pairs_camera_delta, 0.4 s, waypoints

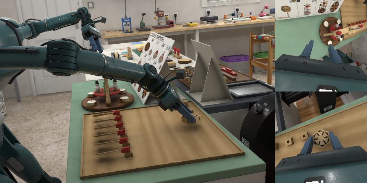R 179 82 1051, 72 66 21, 1 30 -96, 51. L -199 -211 1540, 38 90 -21, -35 -7 -93, 48. Base. Camera 450, -8 -95 -29

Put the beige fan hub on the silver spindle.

R: position x=-105 y=-97 z=+80 rotation rx=-0.2 ry=-2.0 rz=-0.6 grip=-10 | L: position x=+0 y=+0 z=+0 | base forward=+0 left=+0 turn_left=+0.0
